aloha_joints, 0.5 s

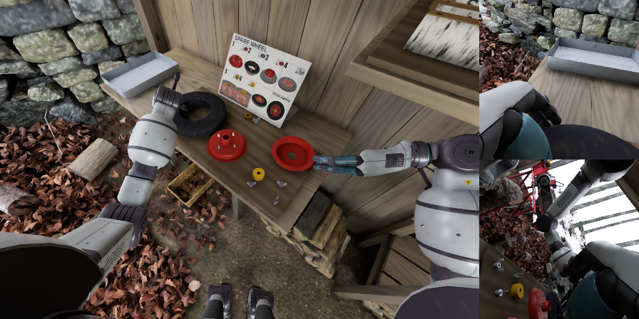R joints 5 31 19 123 -78 92 80, 450 -259 1050, 52 51 -69, -43 85 30, 119, tips 21 -14 152, 30 130 154, 6 130 155. L joints 33 18 -8 88 -11 -77 100, 813 391 900, 56 -17 -81, -16 -98 10, 87, tips 21 -4 153, 30 -112 154, 6 -112 154. Torso joints 559. Base. Head 5 56. Camera 111 6 1527, 56 5 -83, 9 -100 0
[0.568, 0.319, -0.137, 1.534, -0.197, -1.344, 1.744, 0.73, 0.021, -0.004, 0.153, 0.030, -0.112, 0.154, 0.006, -0.112, 0.154, 0.081, 0.538, 0.329, 2.150, -1.356, 1.600, 1.400, 1.00, 0.021, -0.014, 0.152, 0.030, 0.130, 0.154, 0.006, 0.130, 0.155, 0.559, 0.000, 0.000, 0.000, 0.086, 0.980]

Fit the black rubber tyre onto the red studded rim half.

[0.568, 0.318, -0.137, 1.534, -0.197, -1.344, 1.744, 0.65, 0.022, -0.009, 0.153, 0.030, -0.106, 0.154, 0.006, -0.107, 0.154, 0.081, 0.538, 0.330, 2.150, -1.356, 1.600, 1.400, 1.00, 0.021, -0.014, 0.152, 0.030, 0.130, 0.154, 0.006, 0.130, 0.155, 0.559, 0.000, 0.000, 0.000, 0.083, 0.979]
